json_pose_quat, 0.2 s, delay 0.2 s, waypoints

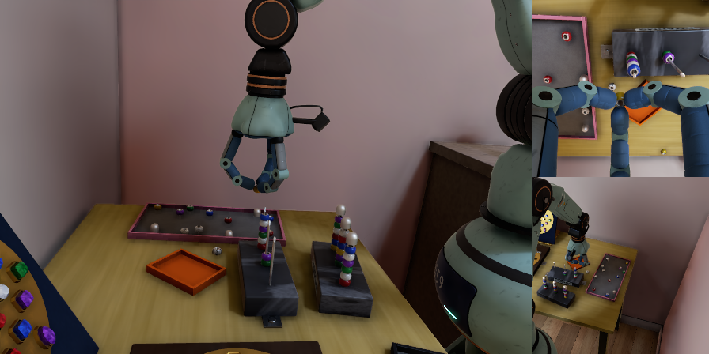R 393 9 949, 0 -1 -100, 33 94 -1, 10, tips 0 -13 132, 11 6 133, -11 6 133. Base. Camera 344 601 1150, 6 -95 -29, -99 -9 9
{"arm": {"position": [0.393, 0.009, 0.949], "rotation": [0.001, 0.169, 0.986, -0.005], "gripper": 0.010, "thumb": [0.000, -0.013, 0.132], "index": [0.011, 0.006, 0.133], "middle": [-0.011, 0.006, 0.133]}, "base": [0.000, 0.000, 0.000]}

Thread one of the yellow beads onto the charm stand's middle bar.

{"arm": {"position": [0.365, 0.074, 0.944], "rotation": [0.000, 0.162, 0.987, -0.003], "gripper": 0.007, "thumb": [0.000, -0.012, 0.132], "index": [0.010, 0.005, 0.132], "middle": [-0.010, 0.006, 0.131]}}
